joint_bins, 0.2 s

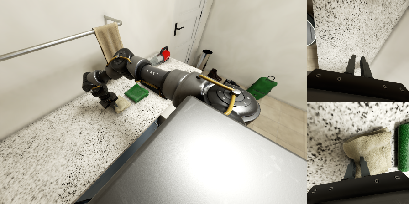R joints 86 6 -122 57 -68 8 -35, 615 -193 275, 0 -16 -99, -1 -99 16, 15. L joints 123 58 -117 142 -63 -15 84, 456 295 517, 47 -17 -87, 88 11 46, 16. Torso joints 806. Base. Head -48 52. Camera 99 -55 908, 41 -46 -79, -74 -67 0

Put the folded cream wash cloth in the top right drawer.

128 129 128 129 129 128 128 23 128 128 128 128 128 128 128 37 128 128 128 128 128 128
